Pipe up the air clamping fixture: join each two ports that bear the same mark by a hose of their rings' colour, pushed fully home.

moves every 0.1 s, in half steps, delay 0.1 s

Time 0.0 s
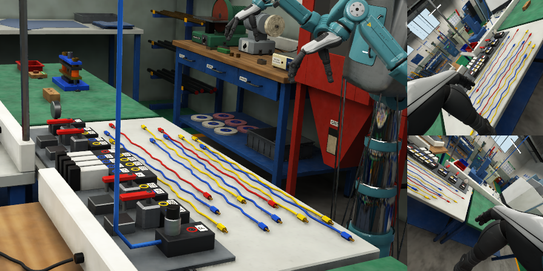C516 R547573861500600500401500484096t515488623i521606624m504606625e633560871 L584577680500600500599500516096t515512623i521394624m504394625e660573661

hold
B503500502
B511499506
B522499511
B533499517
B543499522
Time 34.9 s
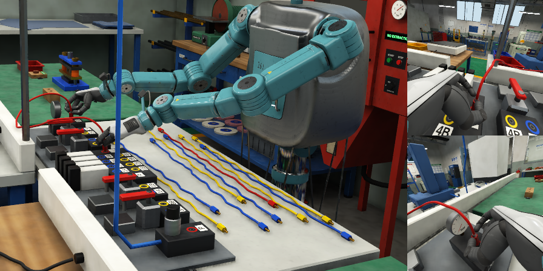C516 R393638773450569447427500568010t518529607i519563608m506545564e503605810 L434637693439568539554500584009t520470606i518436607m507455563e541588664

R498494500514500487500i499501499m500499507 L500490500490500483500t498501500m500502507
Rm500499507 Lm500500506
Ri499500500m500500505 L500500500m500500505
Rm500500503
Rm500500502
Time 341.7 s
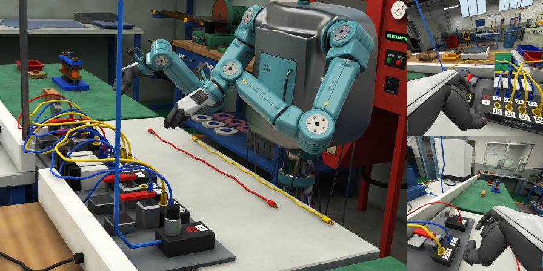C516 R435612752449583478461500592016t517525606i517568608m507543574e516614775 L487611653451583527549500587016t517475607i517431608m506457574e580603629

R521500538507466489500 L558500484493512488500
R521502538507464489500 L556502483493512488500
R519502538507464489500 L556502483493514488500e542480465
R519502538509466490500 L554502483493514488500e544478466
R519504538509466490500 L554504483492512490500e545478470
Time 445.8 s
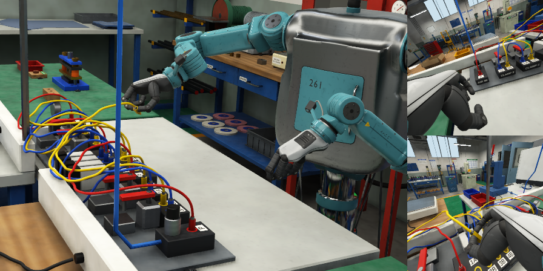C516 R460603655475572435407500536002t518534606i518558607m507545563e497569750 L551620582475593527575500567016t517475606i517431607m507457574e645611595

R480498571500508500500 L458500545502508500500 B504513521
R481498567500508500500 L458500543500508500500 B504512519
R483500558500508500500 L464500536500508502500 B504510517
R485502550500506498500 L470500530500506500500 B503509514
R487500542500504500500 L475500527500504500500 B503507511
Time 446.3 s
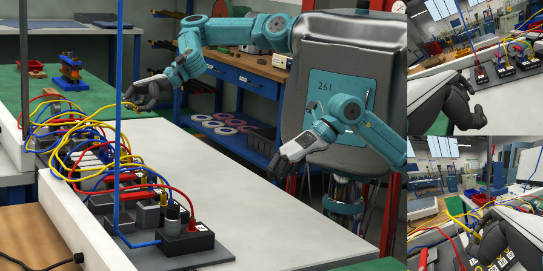C516 R460603654475572435407500536002t518534606i518558607m507545563e500556748 L552620582475593527574500567016t517475606i517431607m507457574e645612594

R490500531502504500500 L481498518500502500500 B502505508
R494500517 L489500512500502500500 B501503505
L495500505
hold
R500500502
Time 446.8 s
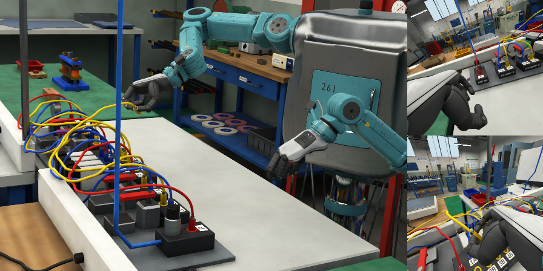C516 R460603655475572436407500536002t518534606i518558607m507545563e501550746 L552619582475593527574500567016t517475606i517431607m507457574e645612593

hold
hold
R502500500500502500500
R508502502496514501500
R514504501493528504500
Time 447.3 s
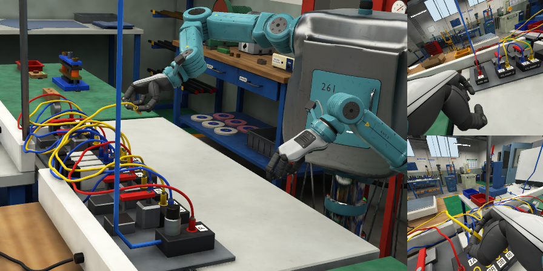C516 R460603656474572436407500538002t518534606i518558607m507545563e501550746 L551619582475593527574500567016t517475606i517431607m507457574e645612593

R518506502490536506500
R518506502490536506500
R518506502490536506500
R516508502492536508500
R516512502493536511500
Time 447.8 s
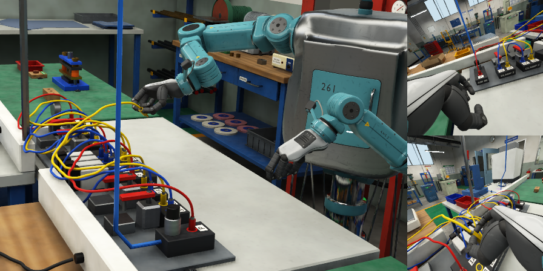C516 R464604656451565442423500564002t518534606i518558607m507545563e499562739 L551619582475593527574500567016t517475606i517431607m507457574e645612593

R518518502493534511500
R514520501494526509500
R511518499496518509500
R514512477495508511500e532586471
R514514485496510509500e575640480
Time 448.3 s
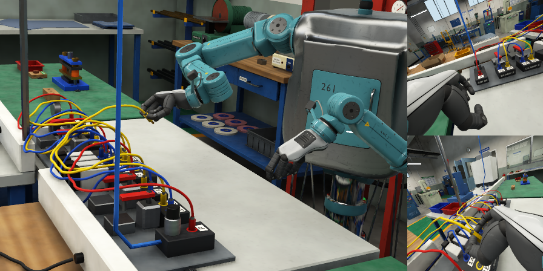C516 R467608657434558451440499580002t518534606i518558607m507545563e499577729 L551619582475593527574500567016t517475606i517431607m507457574e645612593

R508538517499524512500e600646488
R508562527501530519500e595612485
R510576509500524525500e583584475
R507584496501518529500e577568472
R492578490502512525500e567554470
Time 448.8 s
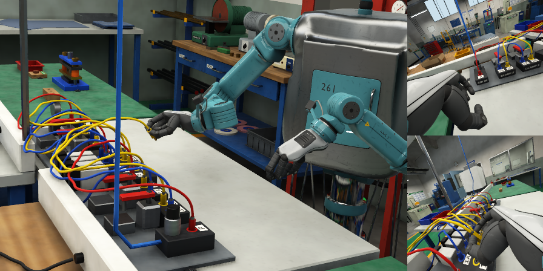C516 R469621658418545465457492590002t518534606i518558607m507545563e519607723 L551619582475593527574500567016t517475606i517431607m507457574e645612593

R472562487501508519500e552538464
R457544483e534526463
R451526481e519516466
R456512485500500500500e511508472
R469504490e505504479
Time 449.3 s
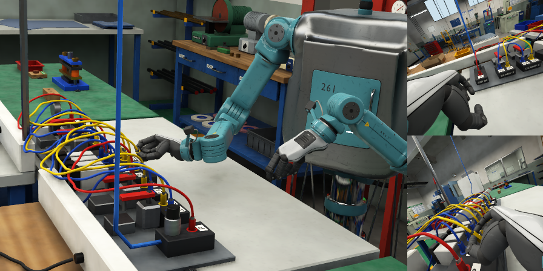C516 R462633654412536470463486592002t518534606i518558607m507545563e532617714 L551619582475593527574500567016t517475606i517431607m507457574e645612593

R483504494e503502488
R493502496
R496500499
hold
hold
hold
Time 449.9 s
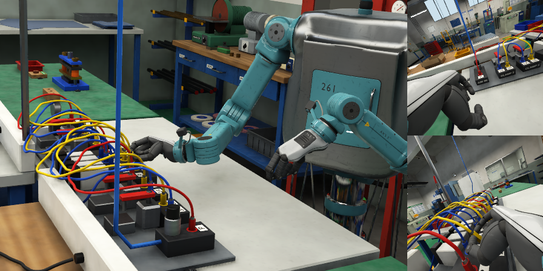C516 R457634653412536470463486592002t518534606i518558607m507545563e532617711 L551619582475593527574500567016t517475606i517431607m507457574e645612593

hold
R498506500
R498512501
R498514501
R497514503
R500514502
R501516502
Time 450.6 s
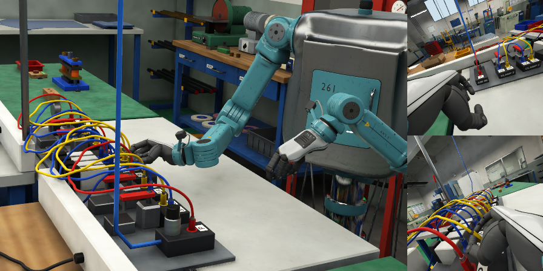C516 R456637653412536470463486592002t518534606i518558607m507545563e533617710 L551619582475593527574500567016t517475606i517431607m507457574e645612593

R501516502
R501514502
hold
hold
R504506501t500511495i502490496
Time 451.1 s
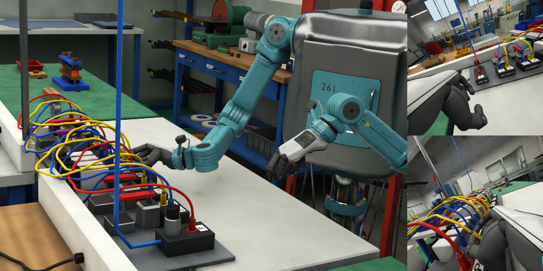C516 R456640654411535470463486592002t519534606i519558607m507545563e533618710 L552619582475593527574500567016t517475606i517431607m507457574e645612593

hold
hold
hold
hold
Rt500509495i501492496
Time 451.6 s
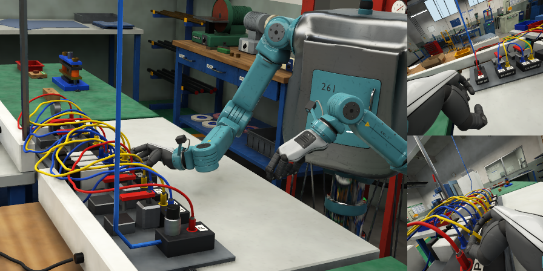C516 R456640653412536470463486592002t519534607i519557608m507545563e533618710 L552619582475593527574500567016t517475606i517431607m507457574e645612593

R505504505t500508496i501494497
R510502509500500498500t499507496i500494497
R512502509503500497500t499506497i500495498
R514502510t499505497e515506508
R514502510501500496500i501496498e521508507
R512502509e519508505
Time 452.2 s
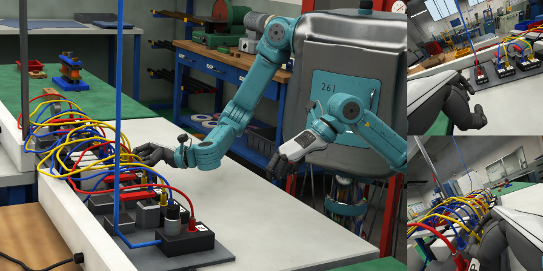C516 R458639655412537470463486592002t519534607i518558608m507545563e535618712 L551619582475593527574500567016t517475606i517431607m507457574e645612593

R509502506
Rt499505498
Ri500496498
Rm500500501
hold
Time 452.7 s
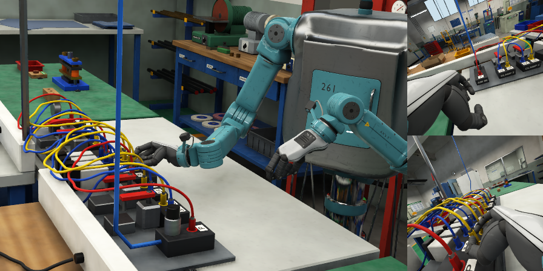C516 R460639656413538470463487592003t519533607i519558608m507545563e537619713 L551619582475593527574500567016t517475606i517431607m507457574e645612593

hold
R503504503t500509495i502492496m500500502
R505506503t500515491i503487492
R506508501t501519488i504484489m500500501
R506512501t500519488m500500499
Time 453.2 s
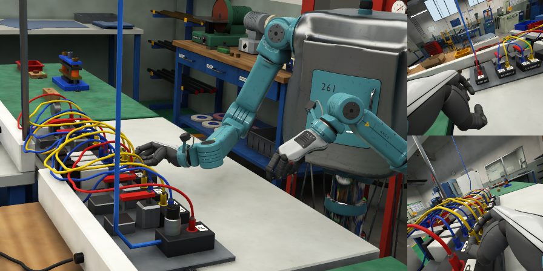C516 R460639656412538470463487592003t519534607i518558608m507545565e537619713 L551619582475593527574500567016t517475606i517431607m507457574e645612593

R506514501t500520488i504484489m500500498
R506518500502500499500
R506518500i503484490
R504516499
hold
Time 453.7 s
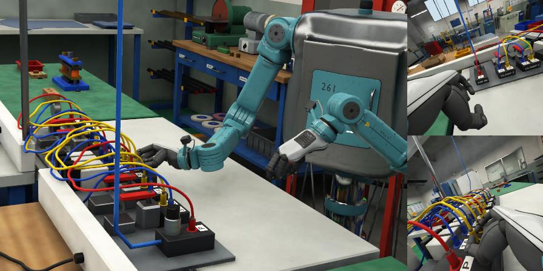C516 R460641656412538470463486592002t521534608i519557607m507545563e538619712 L551619582475593527574500567016t517475606i517431607m507457574e645612593

hold
hold
R502504500t498514491i501487493
R500500500501502496500t499505497i500495498
R499494498500510485500t500499500i499500500
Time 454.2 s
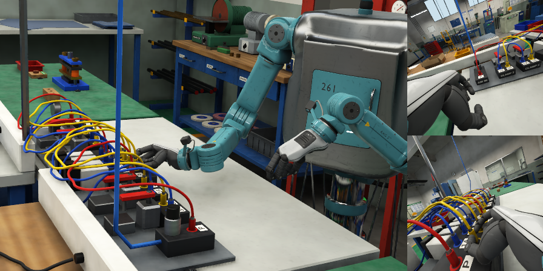C516 R460641656412538470463486592002t521534608i520557607m507545563e538619712 L552619582475593527574500567016t517475606i517431607m507457574e645612593

R499488498499516473500t500499500i499502500
R499484496498520467500t501498500i500502500e510504453
R497482497498520467500t501497500i500503500e518506438
R497484497500522467500t501496501i500504500e510500436
R497486497500522467500t500497500
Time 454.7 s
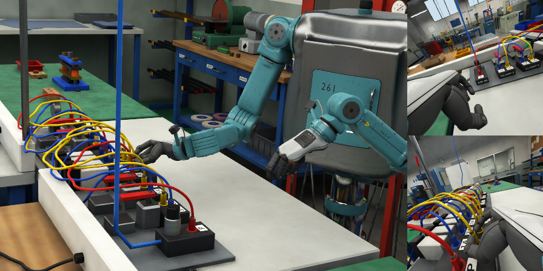C516 R460639656420557481473494596005t521532608i520560608m507545563e540620703 L551619582475593527574500567016t517475606i517431607m507457574e645612593

R497486497498520467500t498499499i499503499m500499504
R499486498498520468500t497500499i498502500m500499507
R500490498499512479500t497500499m500498507e494490459
Rm500500506
Rm500500504
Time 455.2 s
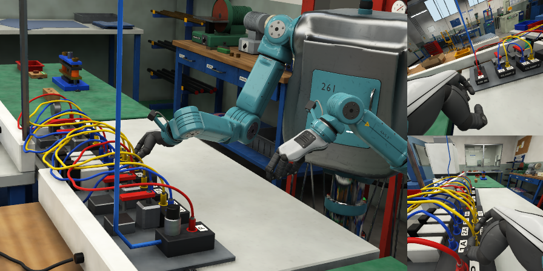C516 R460636655436576493489501599009t519530607i518564608m507543569e537617689 L551619582475593527574500567016t517475606i517431607m507457574e645612593

Rt499500500m500501503
hold
hold
R493500502t500505500i501495500
R489500503i500495500
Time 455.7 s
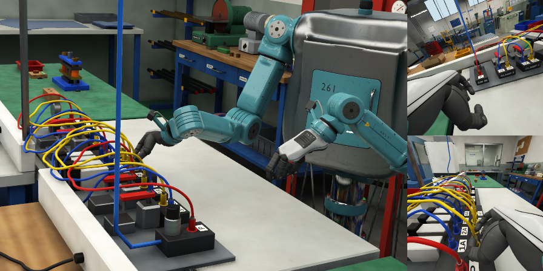C516 R460636656436576493489500599009t518530607i518564608m507544574e537617689 L551619582475593527574500567016t517475606i517431607m507457574e645612593

R491500502i500495500
Ri500495500
Rt500501500i501495500
Rt500502500i501495500
Rt500503500i501495500
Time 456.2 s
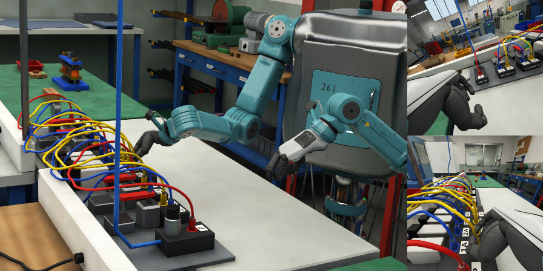C516 R459637656436576493489500599000t518535607i518557608m507544574e537617688 L551619582475593527574500567016t517475606i517431607m507457574e645612593

Rt500503500i501495500
R502502500t500504499i501495499
R506502501t500500499i500498499
R508506502t500506496i501494496m500500499
R506510501t500505497i500495497m500500498
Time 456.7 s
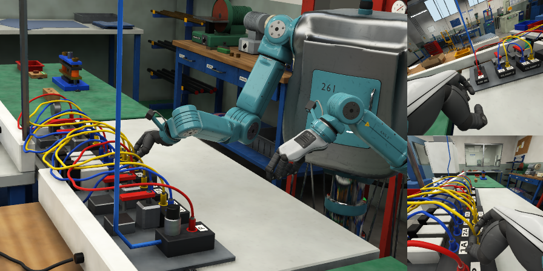C516 R459636656436576493489500599000t518535608i520553609m507544574e537617689 L551619582475593527574500567016t517475606i517431607m507457574e645612593

R504514501t500506497i501494497m500500497
R502520500
R502526500t500507497
R500530500i500493497m500500499
R500532500t500508497
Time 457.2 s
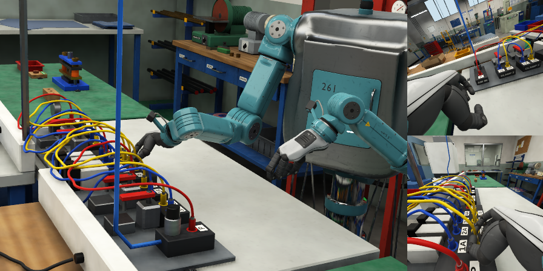C516 R460638656435575492489501599000t519536605i521552607m507544571e538618689 L552619582475593527574500567016t517475606i517431607m507457574e645612593

R502532500i500492497m500500499
R504532501t500509497
R502528500m500500499
Rt500510497i502491497
R504526499503500497500
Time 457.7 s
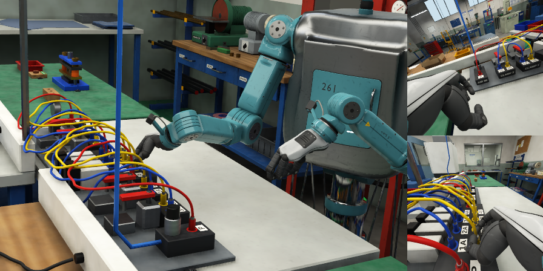C516 R459639656435575492489501599000t519536604i519552606m507544570e538618689 L552619582475593527574500567016t517475606i517431607m507457574e645612593

Rt500511497i502490496m500500499
hold
Rt500512496
R502522499i502489495
R502514500t500513496i502488495m500500499
R500508500t500514495i502488494
R498502501500500498500i502487494
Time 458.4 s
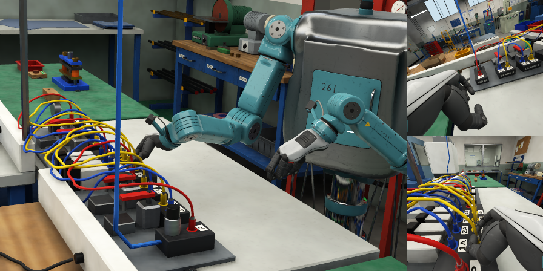C516 R459639656435576493490500599000t519536604i519552606m507544569e538618689 L552619582475593527574500567016t517475606i517431607m507457574e645612593

R498500501t500514494i502487493
Rt500515493i502486492m500500499
Rt501516492
Ri503485491
Rt501517491
Ri503484490m500500499
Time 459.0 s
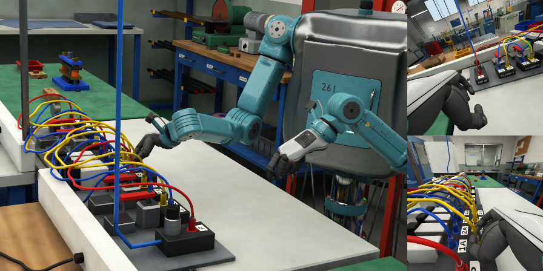C516 R459638656436576493489500599000t519536605i519552607m507544567e538618689 L552619582475593527574500567016t517475606i517431607m507457574e645612593

Rt501518491
hold
Rt500511494i502491494m500500502
Rt499500500i499505499m499499505
Rt498492500i498515501
Rt498488502i498516501m500500502
Rt499488502m500500502
R500500500t500495501m500500504
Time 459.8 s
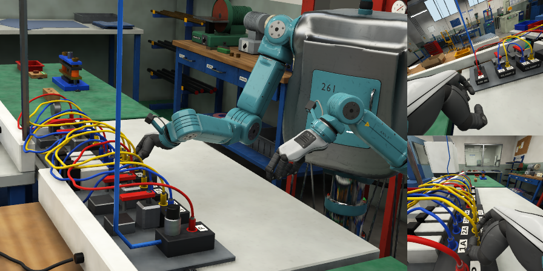C516 R459639657436576493489500599009t517530606i518565608m506543571e538618689 L551619582475593527574500567016t517475606i517431607m507457574e645612593

Ri500501500
hold
hold
R502498500
R510490501
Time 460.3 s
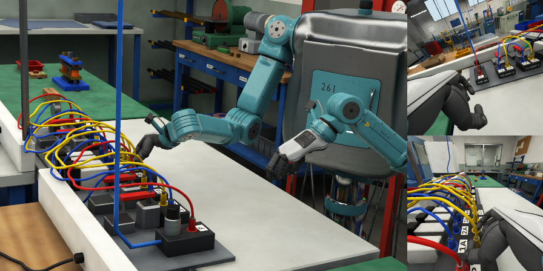C516 R459639657436576493489500599016t517525607i517569608m506543574e538618689 L551619582475593527574500567016t517475606i517431607m507457574e645612593

R520482501
R528472503
R533466506
R537456507
R541446508502500500500e522506495
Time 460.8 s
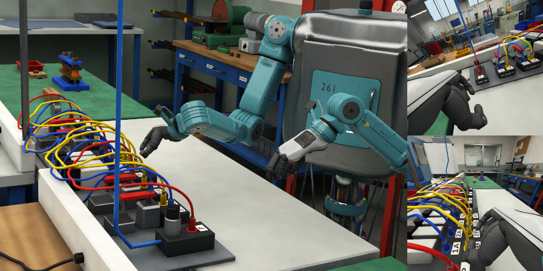C516 R465633657436576493489500599016t517525607i517569608m506543574e540619690 L551619582475593527574500567016t517475606i517431607m507457574e645612593

R546434507e542506473
R547430510e553504460
R545432519500490498500e547506479
R536442528500478498500e533510508
R524462535500470498500
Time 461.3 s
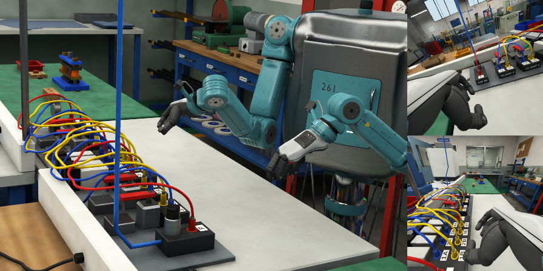C516 R477615661437577490484500599016t517525607i517569608m506543575e550620685 L552619582475593527574500567016t517475606i517431607m507457574e645612593

R512482536503466497500
R500494533503464497500
R491500529503464497500
R483504525503464497500
R480504524503464497500
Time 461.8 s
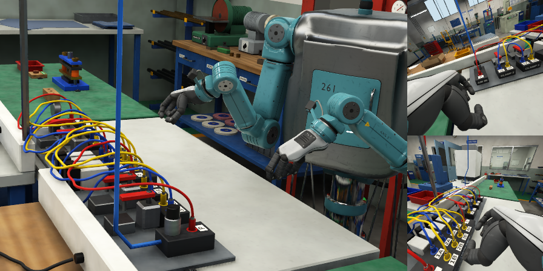C516 R479612669445579473454499589016t517525607i517569608m506543575e553623698 L551619582475593527574500567016t517475606i517431607m507457574e645612593

R480506524501464496500
R480506524501464496500e494498566
R483506527502464499500e488492580
R486508530502464499500e494488583
R492510531503464497500e503486577
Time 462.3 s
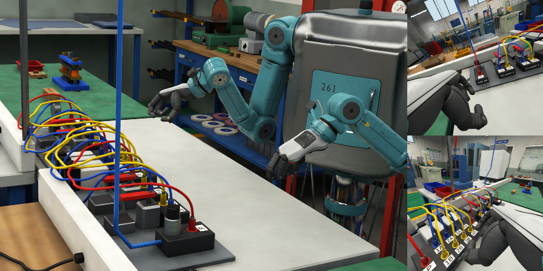C516 R474613675459581458428499569016t517525607i517569608m506543575e552623714 L551619582475593527574500567016t517475606i517431607m507457574e645612593

R496508532503464497500
R498510532502464499500
R503512536502464499500
R518512544502464499500
R533514550505464497500
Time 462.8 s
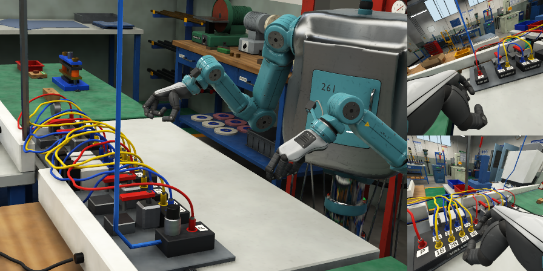C516 R475616683476583450409499542016t517525607i517569608m506543575e555619734 L551619582475593527574500567016t517475606i517431607m507457574e645612593

R539514549504466499500
R534512544502470499500
R521508530500478498500
R508506517500484498500
R500504506
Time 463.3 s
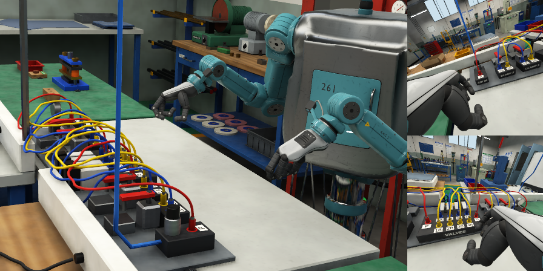C516 R483619694491585448401500517016t517525607i517569608m506543575e567610751 L552619582475593527574500567016t517475606i517431607m507457574e645612593

R499502504
R500502502500500500500
hold
hold
hold
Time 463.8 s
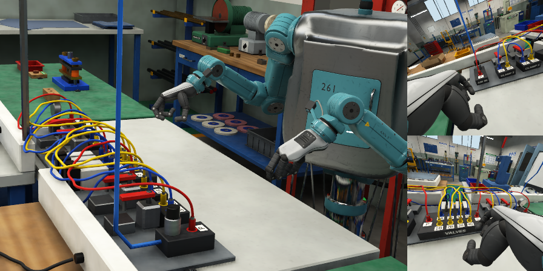C516 R483619695492585448401500515016t517525607i517569608m506543575e568608752 L552619582475593527574500567016t517475606i517431607m507457574e645612593

hold
hold
hold
hold
hold
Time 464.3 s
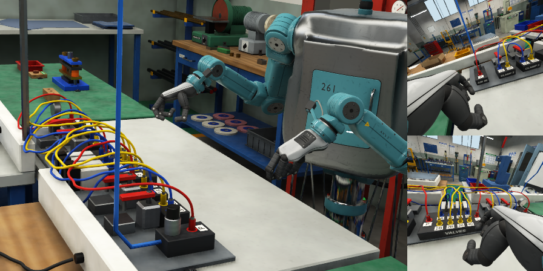C516 R483619695492585448401500515016t517525607i517569608m506543575e568608752 L551619582475593527574500567016t517475606i517431607m507457574e645612593

done
